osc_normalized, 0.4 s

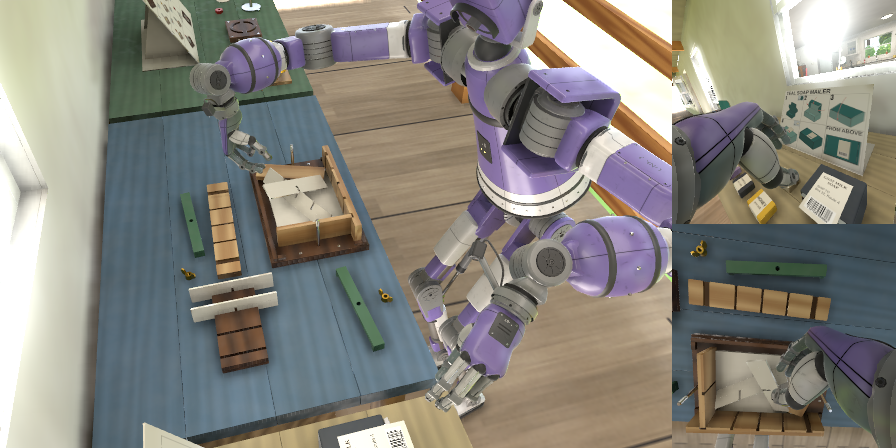R 517 -199 123, -68 50 -54, 43 -33 -84, 26, tips 15 26 124, 23 67 126, 6 68 125, -10 40 66. L 458 528 226, 56 -1 -83, -58 -71 -39, 40, tips 15 -19 125, 23 -74 125, 6 -74 125, -10 -40 66. Base. Camera 749 875 946, -26 -68 -69, -93 37 0

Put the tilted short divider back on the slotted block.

[-0.032, -0.078, -0.224, 0.083, 0.027, -0.162, 0.46, 0.000, 0.000, 0.000, 0.000, 0.000, 0.000, 0.000, 0.000, 0.000, 0.000, 0.000, 0.000, 0.000, 0.000, 0.000, 0.000, 0.000, 0.000, 0.18, 0.000, 0.000, 0.000, 0.000, 0.000, 0.000, 0.000, 0.000, 0.000, 0.000, 0.000, 0.000, 0.000, 0.000, 0.000]
